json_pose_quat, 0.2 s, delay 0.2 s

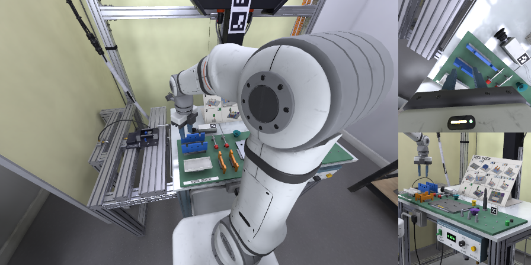R 444 122 137, -1 0 -100, 69 -73 -1, 37. Camera 5 137 562, 71 -12 -70, -16 -99 0
{"arm": {"position": [0.444, 0.122, 0.137], "rotation": [0.003, -0.929, -0.370, 0.002], "gripper": 0.037}}

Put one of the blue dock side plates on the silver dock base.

{"arm": {"position": [0.480, 0.097, 0.120], "rotation": [0.000, -0.802, -0.598, 0.000], "gripper": 0.030}}
